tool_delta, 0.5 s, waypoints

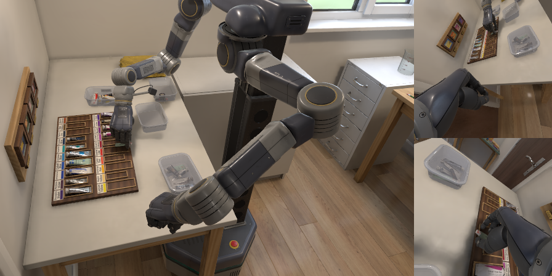R -223 770 902, 0 100 1, 6 0 -100, 12, tips 15 28 124, 15 67 126, 6 44 74, -10 40 66, -21 39 59. L -29 651 461, 0 100 0, 74 0 -67, 0, tips 14 -39 125, 18 -50 125, 7 -43 73, -10 -41 65, -21 -39 59. Base. Camera 804, 6 63 78, 100 -9 0

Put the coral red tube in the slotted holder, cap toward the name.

R500500505500500500496t500503500i500496500m500500500r500500500l500500500 L500500500500500500501t500496499i499498500m500500500r500500500l500500500
